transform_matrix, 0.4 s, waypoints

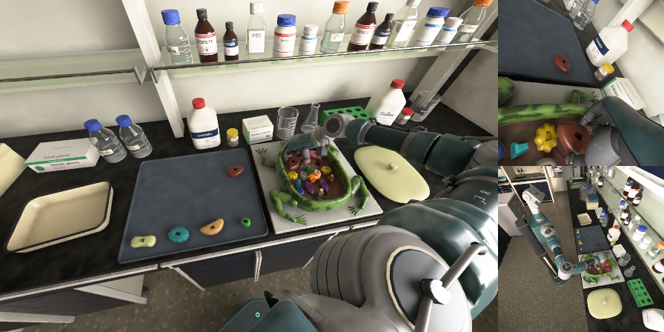R 391 -485 60, -1 -1 -100, 92 39 -1, 29, tips 15 16 124, 15 76 125, 6 45 65, -10 41 59, -22 41 53. Base. Head -38 49. Camera 112 -54 602, 51 -40 -76, -61 -79 0
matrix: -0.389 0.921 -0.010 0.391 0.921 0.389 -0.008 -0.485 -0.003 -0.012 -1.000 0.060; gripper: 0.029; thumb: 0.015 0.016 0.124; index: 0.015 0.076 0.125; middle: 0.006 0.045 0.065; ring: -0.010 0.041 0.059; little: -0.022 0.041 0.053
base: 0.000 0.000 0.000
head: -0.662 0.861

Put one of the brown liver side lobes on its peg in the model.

matrix: -0.389 0.921 -0.010 0.391 0.921 0.389 -0.008 -0.486 -0.003 -0.012 -1.000 0.055; gripper: 0.014; thumb: 0.015 0.024 0.124; index: 0.015 0.070 0.125; little: -0.021 0.040 0.054
head: -0.659 0.861
